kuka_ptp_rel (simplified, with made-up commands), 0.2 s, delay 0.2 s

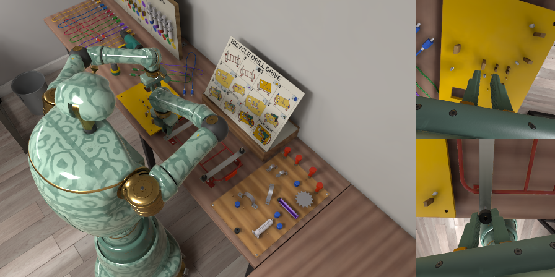R joints 99 1 -104 98 118 -90 115, 363 63 106, 0 -1 -100, 16 -99 1, 20. L joints 77 51 -76 103 115 -112 -8, 472 261 110, 0 0 -100, -100 9 0, 18. Torso joints 363. Base. Camera -129 -698 1349, 39 40 -83, 72 -70 0

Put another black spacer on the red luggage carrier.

R: PTP_REL {A1 -0.08, A2 0.09, A3 -0.10, A4 0.21, A5 -0.20, A6 0.12, A7 0.11}
R: GRIP(11.8)
